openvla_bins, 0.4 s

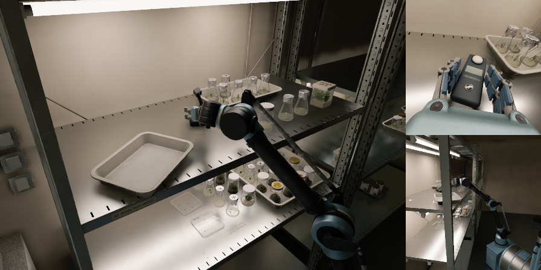R -26 -95 1203, -22 -10 97, 97 -11 21, 65. Camera 1960, 1 -87 -49

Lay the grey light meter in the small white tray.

128 116 121 134 127 130 94
